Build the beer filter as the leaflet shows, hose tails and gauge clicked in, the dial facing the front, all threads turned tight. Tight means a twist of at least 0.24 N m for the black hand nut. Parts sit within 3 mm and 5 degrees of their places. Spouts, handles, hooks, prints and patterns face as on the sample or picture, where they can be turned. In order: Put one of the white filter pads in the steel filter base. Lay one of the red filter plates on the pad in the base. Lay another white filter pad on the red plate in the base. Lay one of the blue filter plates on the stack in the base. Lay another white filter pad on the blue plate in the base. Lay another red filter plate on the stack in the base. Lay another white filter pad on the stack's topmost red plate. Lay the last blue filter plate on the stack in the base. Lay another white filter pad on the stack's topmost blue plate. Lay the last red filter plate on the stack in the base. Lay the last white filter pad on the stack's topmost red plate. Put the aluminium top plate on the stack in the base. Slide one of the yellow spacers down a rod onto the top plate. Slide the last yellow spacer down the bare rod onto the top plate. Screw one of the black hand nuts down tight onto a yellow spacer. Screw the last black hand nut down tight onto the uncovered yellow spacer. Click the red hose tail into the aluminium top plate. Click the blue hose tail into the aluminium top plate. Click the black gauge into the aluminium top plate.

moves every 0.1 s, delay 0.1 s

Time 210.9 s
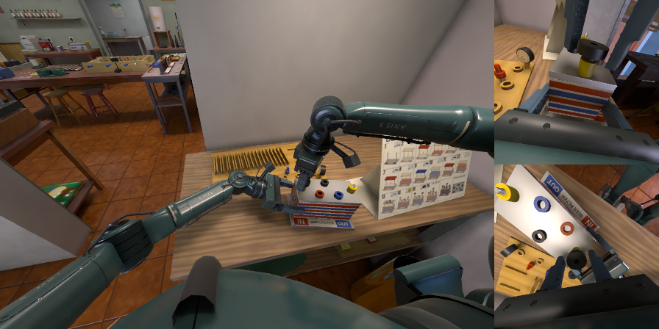C542 R547594332500600501441501419045e615535300 L550613331596528493493500400088e443587284

hold
hold
hold
R500500500500504500500
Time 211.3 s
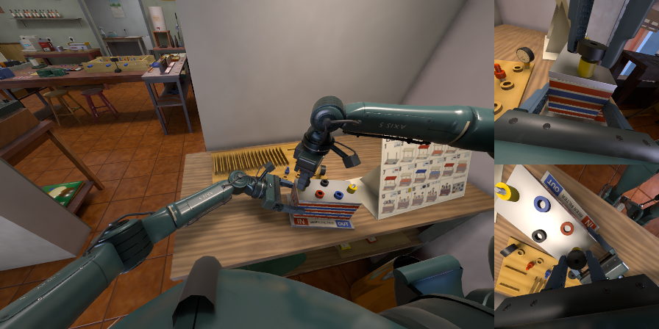C542 R547594332500600501441501419034e615535300 L550613331596528493493500400088e443587284

R500500500500522500500e499495500
R500500500500542500500
R500500500500553500500
R500500500500556500500
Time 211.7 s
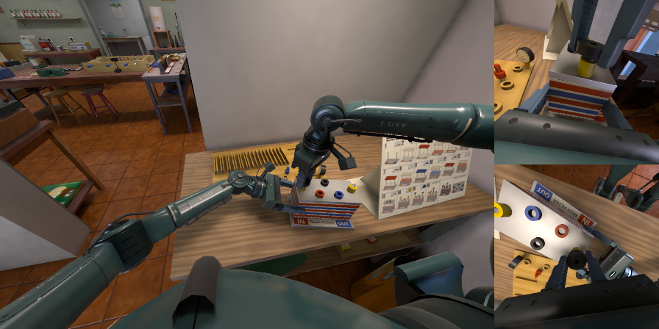C542 R547594332500600501420501440034e615534300 L550613331596528493493500400088e443587285

R500500500500558500500
R500500500500558500500e498497501
R500500499500557500500
R499500499500558500500
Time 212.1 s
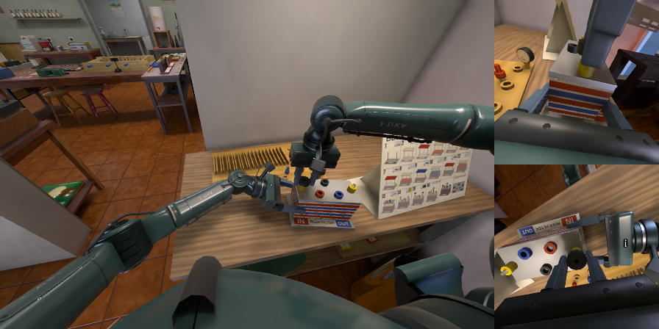C542 R547594332500600501401500517034e615534300 L550613331596528493493500400088e443587285

R499500500500558500500
R499500500500558500500
R499500500500558500500e498497501
R499500500500558500500
